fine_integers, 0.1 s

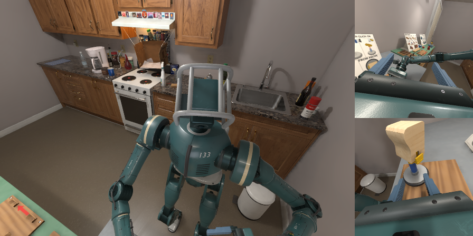R 484 148 891, -17 87 -46, 98 19 0, 49. L 375 178 1139, 46 -89 -3, -89 -46 0, 101. Base. Camera 516 122 1698, -73 -34 -59, -42 91 1
48382,14761,89088,-13750,-16621,-8360,4922,37496,17845,113886,15832,-9607,15359,10094,0,0,0

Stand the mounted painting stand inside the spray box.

48244,15816,88488,-13755,-16623,-8360,4922,37466,17853,113902,15831,-9608,15360,10094,3,-7,-2
